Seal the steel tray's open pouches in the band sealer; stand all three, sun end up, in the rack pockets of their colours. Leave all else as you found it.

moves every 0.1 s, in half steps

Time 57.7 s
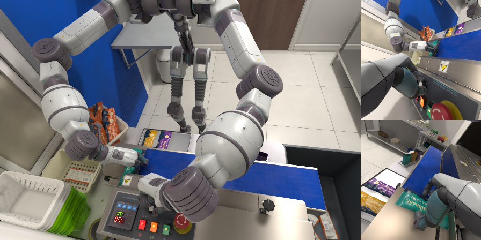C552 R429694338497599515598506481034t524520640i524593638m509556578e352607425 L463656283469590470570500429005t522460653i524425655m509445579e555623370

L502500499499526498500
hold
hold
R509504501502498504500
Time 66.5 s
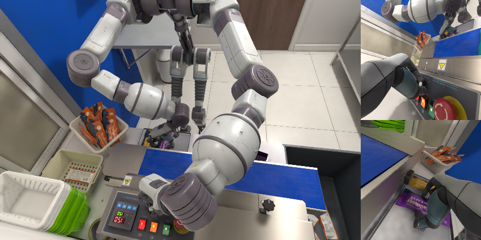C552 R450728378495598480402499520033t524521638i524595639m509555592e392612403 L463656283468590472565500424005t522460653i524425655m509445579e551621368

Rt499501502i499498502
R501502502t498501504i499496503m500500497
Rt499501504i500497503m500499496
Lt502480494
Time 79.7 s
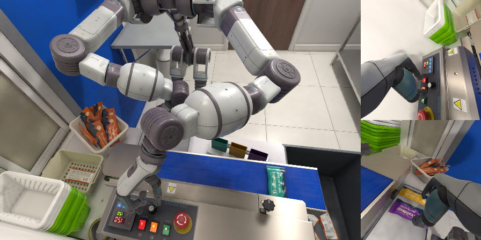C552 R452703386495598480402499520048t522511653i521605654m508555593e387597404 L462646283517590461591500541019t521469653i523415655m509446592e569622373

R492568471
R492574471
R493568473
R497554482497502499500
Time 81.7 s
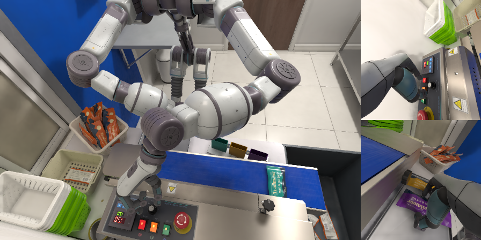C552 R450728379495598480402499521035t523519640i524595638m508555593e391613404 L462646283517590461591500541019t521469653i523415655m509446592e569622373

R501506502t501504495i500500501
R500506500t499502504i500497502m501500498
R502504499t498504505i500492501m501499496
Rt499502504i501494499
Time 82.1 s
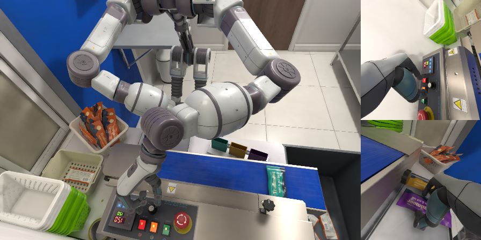C552 R450728379495598479402499522032t523522641i523595640m509554590e391613404 L462646283517590461591500541019t521469653i523415655m509446592e569621373

R500506500t499500502i501495499m500500496
R500506500m500500497
Rm500501497
hold
hold
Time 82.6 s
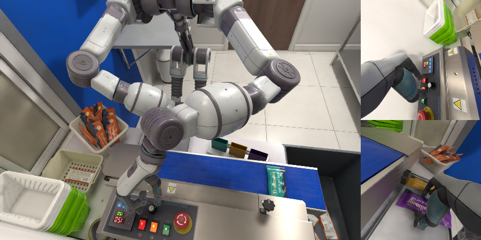C552 R450728379495598479402500522033t523521642i524594640m509555586e391613404 L462646283517590461591500541019t521469653i523415655m509446592e569622373

Lt501501501i500498501
Lt500510502i499487502
Lt500525503i499474502
Lt500535500i499463498
Lt501533497
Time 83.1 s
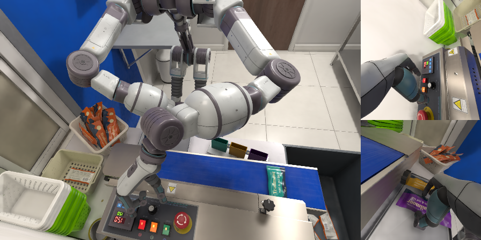C552 R450728379495598479402500522033t523521641i524594640m509555586e391613404 L462646283517590461591500541056t521493656i521387657m509446592e569622373

Li500483496
Lt500510497
Lt500504499
hold
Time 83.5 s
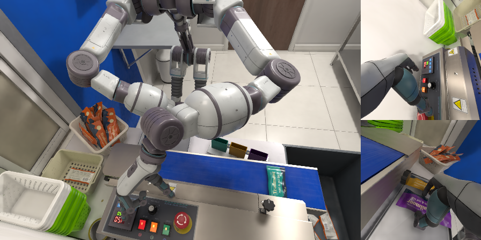C552 R450728379495598479402500522033t523521641i524594640m509555586e391613404 L462646283517590461591500541085t521513652i521371653m509446592e569622373

L505500502502502499500t500493501i500502501
R502504499 L516496513502506499500t500488502i500506502
R502502499 L533490527504514500500t500488501i500509502
R503502501 L557484548510526502500t500490500i500510501
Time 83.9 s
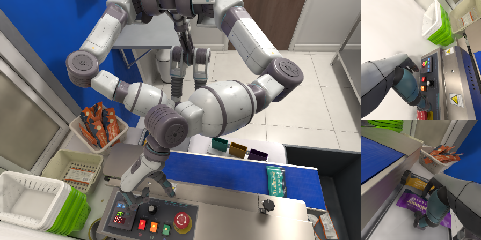C552 R450728379495598479402500522033t523521642i524594640m509555586e391613404 L465646286516591461593499536071t522503654i521377655m509446592e573621375

R503500501 L578476562512534503500t500490500i500510500e590486538
Rt499502500i501495498m500500499 L594474573512540503500t500490500i500510500
R500498500t499503500m500500498 L601480575514540503500t500495500i500510500
R500498500t499505500i500495499m500500498 L612492564512534502500t500496500i500504500
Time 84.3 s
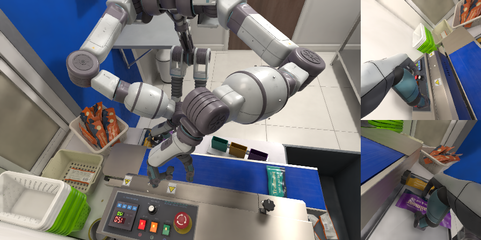C552 R450727379495598480402499521033t523520642i524593639m509555585e391613404 L483641301504594466599499510053t522492653i521391655m509446592e593619384

R500496500t499506499i500495499m500500498 L622506548510528502500t500497500i500503500
R500492500t500507497i501494497m500500498 L636522534507520501500t499500500i500499500
R500484500t501508497i501493497m500500497 L647530525506516500500t500495500i501506500m500500499
R502476504 L650534521504514500500t500499500i500501500m500500501
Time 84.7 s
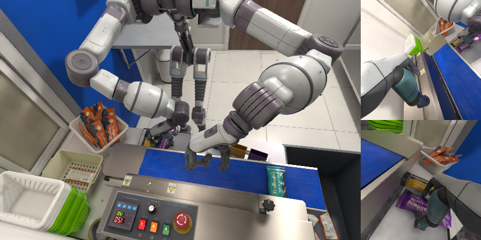C552 R450725379495598480402499521033t522520641i524592638m509555582e391612404 L510644309498595469600500494050t521490653i522393655m509446592e612617399

R503468512t501510498i501492498m500501498 L650536521504512500500
R504460524500502500500m500501498 L650538521504512498500i500499500e572466578
R506450534502504499500 L647536520502512499500i500501500
R506438534504512498500 L640540517502510499500
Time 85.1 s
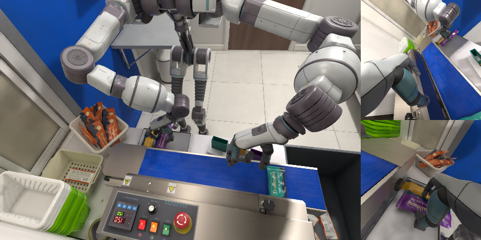C552 R451717384495598480403500523033t522520641i524592638m509556580e388607404 L542652314495595470599501485048t522489653i522394655m509446593e627610416

R504422524505524496500 L627544512502508499500
R498410510505540496500 L607554502502506499500
R490406498505554496500e468466511 L588562498
R485408489503564497500e477440508 L573564493
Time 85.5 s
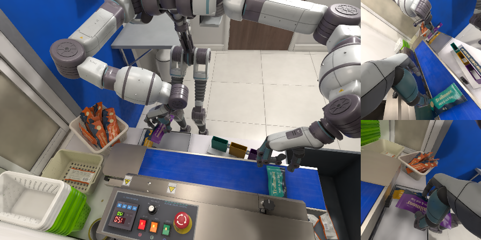C552 R451699387493598483412502548033t522520641i524592638m509556579e382600406 L565662316493595471598501480048t522489653i522395655m509446593e634606425

R480414483504572498500e480434509 L560558492501500497500
R479428476502576499500e476460510 L543542493
R478446473502578499500e469488515 L526526495
R475470467502580499500e468506516 L511512500
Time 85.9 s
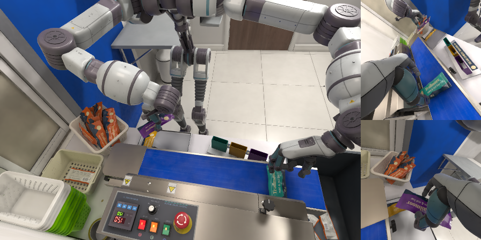C552 R446684383486598490449502586033t522520641i524592638m509556579e377592408 L575672314493596472598501480048t522489653i522395655m509446593e634607426

R473480462502582499500e477484512
R473490462502582499500e477480512 L498502501
R476486458500580500500e470490517
R474488459500580500500e460506523
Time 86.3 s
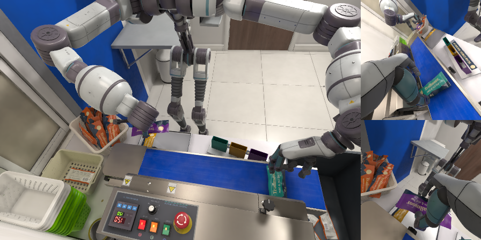C552 R441680376482598500506501600033t522520641i524592638m509556579e372589411 L575672314494596472598500480048t522489653i522395655m509446593e634607426

R472492460499580498500e454512526
R471494456499580498500e452518529
R469498452499580498500e449528533
R465504448499580498500
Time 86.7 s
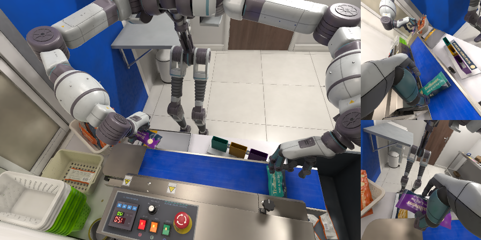C552 R435678367485598510560501580033t522520641i524592638m509556579e362592417 L575672314494596472598500480048t522489653i522395655m509446593e634607426

R463508444499580498500
R464506441499580498500 L500500500
R463510444499578498500
R464512446497578499500
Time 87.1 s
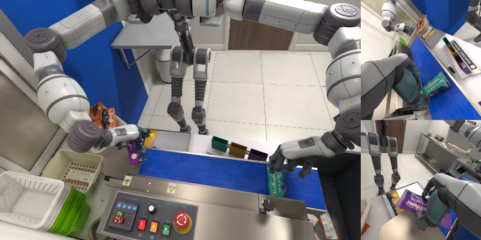C552 R429680356493598518594501534033t522520641i524592638m509556579e353596423 L575672314494596472598500480048t522489653i522395655m509446593e634607426

R467512449498572501500
R476514458498562501500
R484516468497548499500
R491512478497532499500
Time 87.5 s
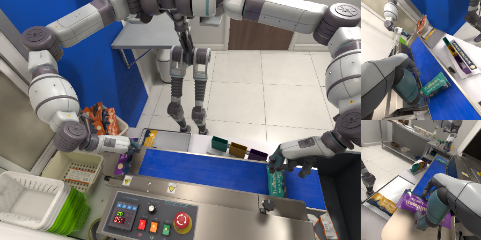C552 R424683347500598519599502489033t522520641i524592638m509556579e347597429 L575672314494596472598500480048t522489653i522395655m509446593e634607426

R495508487497518499500
R498504494498508501500
hold
Rt502510498m500500499
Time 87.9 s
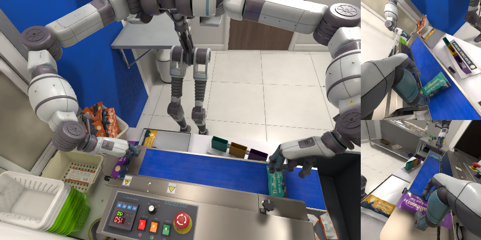C552 R423684345502598519598502481033t522520641i524592638m509556579e346597430 L575672314494596472598500480048t522489653i522395655m509446593e634607426

R500500500497500499500
hold
R500500500500500500500
L500502500502500499500
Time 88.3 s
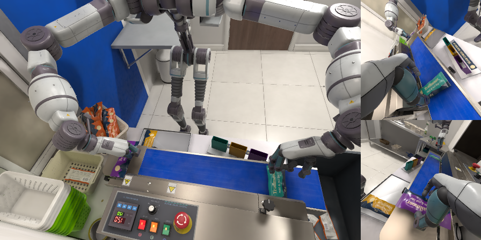C552 R423684345502598518598501481033t523520641i524592638m509556579e345597430 L575672314494596472598500480048t522489653i522395655m509446593e634607426

L498508496508500499500
L494518492514500498500
L488532488524500496500
L485542485534500492500
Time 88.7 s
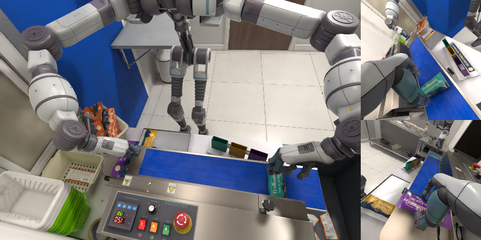C552 R423684345502598518598502481033t523520641i524592638m509556579e346597430 L574676313495598482598501480048t522489653i522395655m509446593e630612420

L483548481538500493500
L483546481537500491500
L486544487533500490500
L489538489524500494500
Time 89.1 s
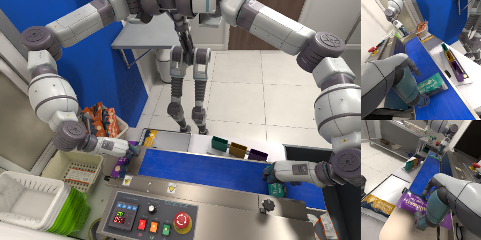C552 R423684345502598518598502481033t523520641i524592638m509556579e345597430 L571686311500600508598502480048t522489653i522395655m509446593e616622405

L496534495514498496500
L499530498
R501500502 L500526500
L500524500
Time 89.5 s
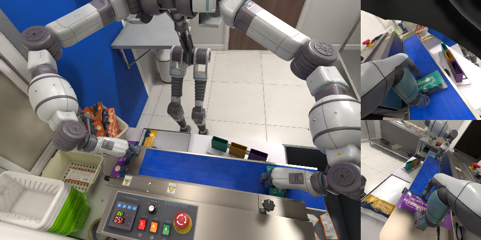C552 R423684345502598518598502481033t523520641i524592638m509556579e345597430 L571692311501599514598501481048t522489653i522395655m509446593e611625401

L500520500
L500522500
hold
hold
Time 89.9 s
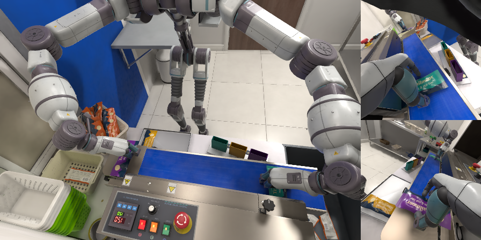C552 R423684345502598518598501481033t523520641i524592638m509556579e345597430 L570692311503599513598500481049t522490653i522395655m509446593e611626401

Lt499499500
Lt499499500
L502518499t499499500i499501499
L504508498
L506500500t499498500
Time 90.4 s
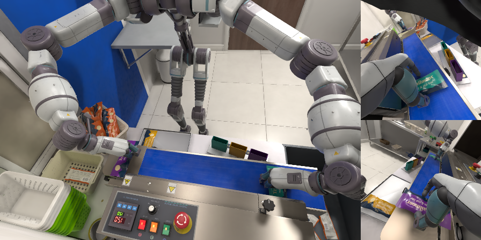C552 R423684345502598518598501481033t523520641i524592638m509556579e345597430 L571692311503599513598499481048t522489653i521396654m509446593e611625401

L508498499
L508502499
L504506500t499501500
L503510501
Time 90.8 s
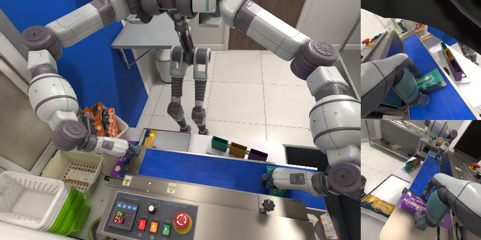C552 R423684345502598518598501481033t523520641i524592638m509556579e345597430 L572692310502599514598501481045t521486653i521396654m509446593e611625401

L502510499t500502501
Lt500503501i500499501
hold
Lt500504500
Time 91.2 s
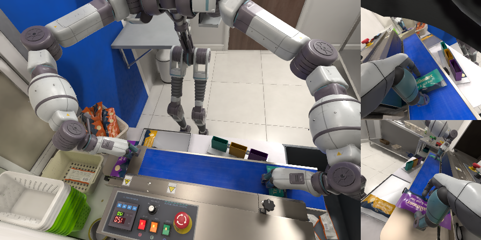C552 R423684345502598518598501481033t523520641i524592638m509556579e345597430 L572692310503599513598500481045t521486654i521395655m509446593e611625401

Lt500502498i500503496
L502512499t501497492i501503496
L502512499t501497492i501504493
L502510499i502504492
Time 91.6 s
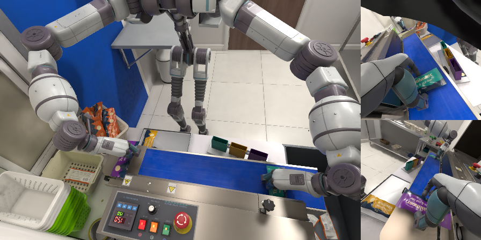C552 R423684345502598518598502481033t523520641i524592638m509556579e345597430 L572694310502599514598500481041t522484646i522400649m509446593e611626401

L500506500t500497495i501504492
L498506501t501494490i501504492
L498508501i501505492
L500506500t500499500i500501499
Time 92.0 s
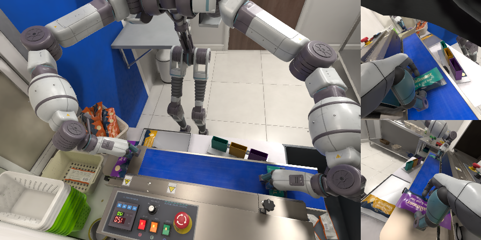C552 R423684345502598518598501481033t523520641i524592638m509556579e345597430 L572695310502599514598501481033t523479637i524405638m509446593e611626401

L502506499t500498503i500503502m500500498
L502506499m500500496
Lt500495498i500504499
Li501504498m500500496
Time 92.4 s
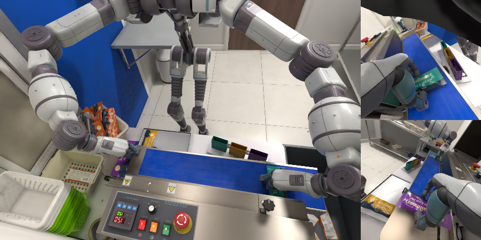C552 R423684345502598518598501481033t523520641i524592638m509556579e345597430 L572695310501599514598501481034t523480640i523405640m509446590e610626401

L502506499m500500497
hold
hold
L500500500
hold
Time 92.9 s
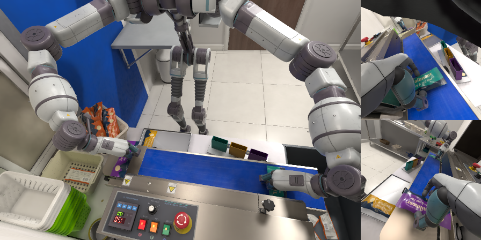C552 R423684345502598518598501481033t523520641i524592638m509556579e345597430 L572694310501599514598501481033t523479638i524405639m509446587e610626401

L503500501m500500498
L503500501
hold
L500498500
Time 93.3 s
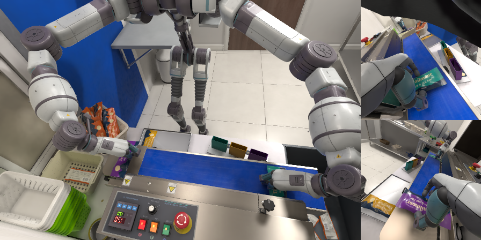C552 R423684345502598518598501481033t523520641i524592638m509556579e345597430 L572694310502599514598501481032t523478638i524405640m509446585e611626401

L500496500t501495499i501505498
L500494500
L501496502t501493498i501507498m500499498
L501496508
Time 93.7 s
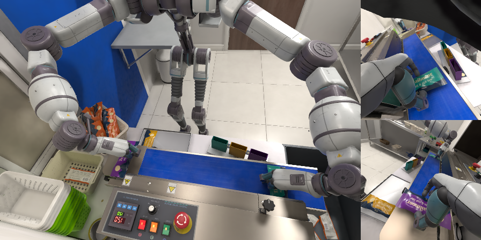C552 R423684345502598518598501481033t523520641i524592638m509556579e345597430 L572693310502599514598501481033t524479638i524405639m509445584e611626401

L503496518502500499500t500492498i500508498m500499497
L505492528504502498500
L508482534503504501500t500490498i501509498m500500497
L507466532497506503500
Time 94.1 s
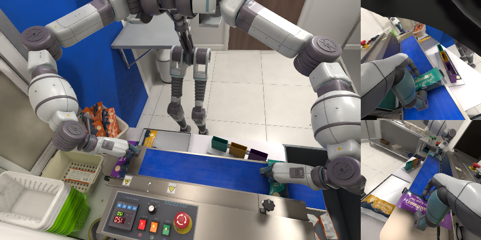C552 R423684345502598518598501481033t523520641i524592638m509556579e345597430 L573691316502599515598501479033t524479638i524405639m509445581e615624405

L503444527485512506500
L494426522473518509500
L475422524463524516500i501510498m500499499
L457430527457528521500
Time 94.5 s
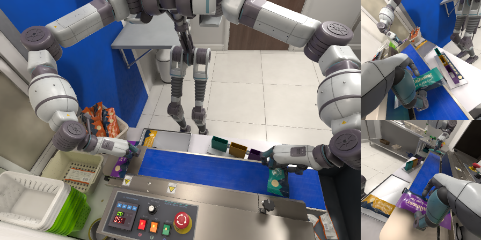C552 R423684345502598518598501481033t523520641i524592638m509556579e345597430 L570676320495600493594503465033t524478638i524405639m509444580e625617414

L440442534452532525500
L431450538448534526500
L427456542446536527500
L428460546447534529500
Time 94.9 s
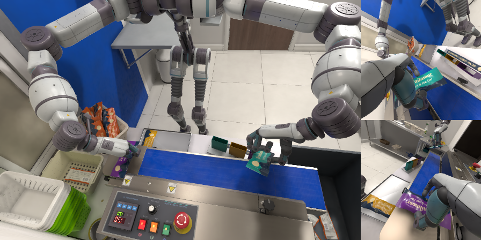C552 R423684345502598518598501481033t523520641i524592638m509556579e345597430 L554665327472588461581500442033t524478638i524405639m509444579e635607427

L436470564451526527500
L449482585453518528500
L458492607455510528500e532374591
L467500618459504526500e525386594
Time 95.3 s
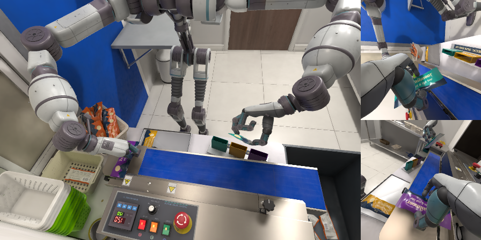C552 R423684345502598518598501481033t523520641i524592638m509556579e345597430 L542661345453564439575493434033t524478638i524405639m509444579e642586444

L473506622461502525500e517416591
L476506619463500525500e517452593
L477516610466500523500
L477518594467498520500
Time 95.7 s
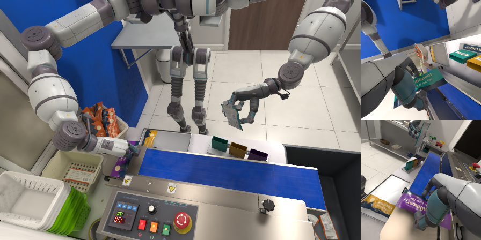C552 R423684345502598518598501481033t523520641i524592638m509556579e345597430 L536661368445537425577488437033t524478638i524405639m509444579e646574463

L483536577470496517500
L489556550475492513500
L492572527480488509500
L495584513485486506500
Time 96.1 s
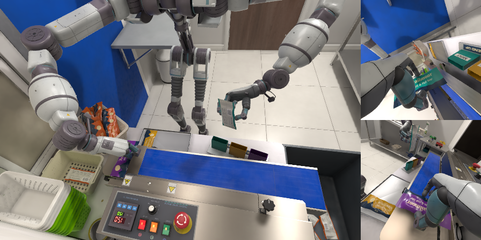C552 R423684345502598518598501481033t523520641i524592638m509556579e345597430 L534672378449519416583485446033t524478638i524405639m509444579e648584470

L497582503493484503500
L497572497499486498500
L498556494503488497500
L498538496505492496500
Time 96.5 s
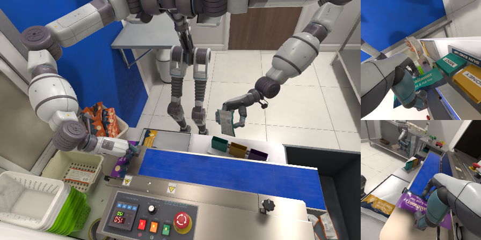C552 R423684345502598518598502481033t523520641i524592638m509556579e345597430 L533686377457517411588484454033t524478638i524405639m509444579e648594465

L499522498e496502480
L498510501502498499500
Rt500510498
hold
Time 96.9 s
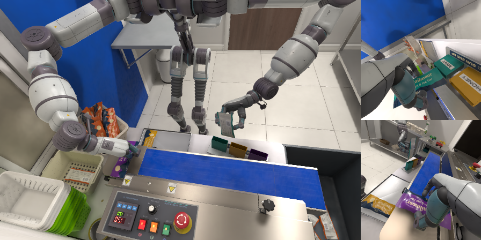C552 R423684345502598518598502481033t523520641i524592638m509556579e345597430 L533688377458519411588484456033t524478638i524405639m509444579e648595463

hold
L495500498499500498500
L486502497497498499500
L476504495493496499500e494506470
